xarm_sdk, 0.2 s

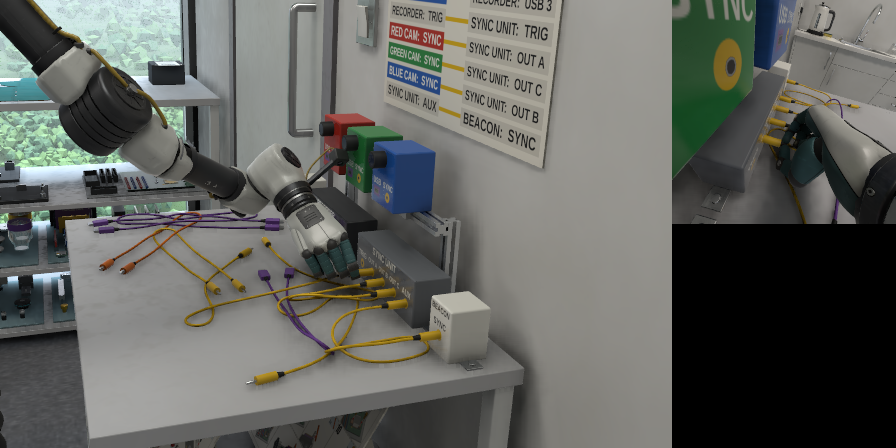R 187 -729 20, 4 -46 -88, -89 -41 18, 0, tips 16 38 105, 19 56 107, 7 44 69, -10 42 59, -21 41 54. Base. Camera -955 -890 494, 94 16 -31, 17 -98 3
arm.set_servo_cartesian([187.1, -729.5, 20.1, 168.7, -25.6, -60.2])
arm.set_gripper_position(0)
arm.move_thumb(16.2, 38.3, 105.0)
arm.move_index(18.7, 55.9, 107.1)
arm.move_middle(6.7, 43.9, 68.8)
arm.move_ring(-9.8, 42.1, 59.3)
arm.move_little(-21.4, 40.7, 53.9)
base.move(0.0, 0.0, 0.0)

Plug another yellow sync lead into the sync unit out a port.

arm.set_servo_cartesian([189.0, -730.1, 20.5, 168.7, -25.6, -60.1])
arm.set_gripper_position(56)
arm.move_thumb(17.8, 31.1, 107.2)
arm.move_index(17.7, 62.9, 107.8)
arm.move_middle(5.7, 43.5, 73.2)
arm.move_ring(-9.9, 41.6, 61.3)
arm.move_little(-21.4, 40.3, 55.4)
